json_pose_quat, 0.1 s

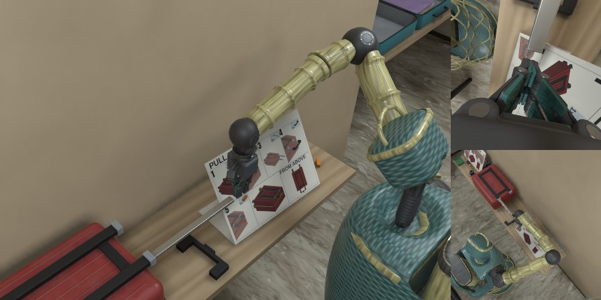R 517 100 204, 0 1 -100, 100 -1 0, 0. Camera -232 929 1412, 51 -52 -68, -70 -71 1
{"arm": {"position": [0.517, 0.100, 0.204], "rotation": [0.005, -0.709, -0.705, -0.004], "gripper": 0.000}}

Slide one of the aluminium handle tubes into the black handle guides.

{"arm": {"position": [0.517, 0.101, 0.199], "rotation": [0.004, -0.709, -0.705, -0.003]}}
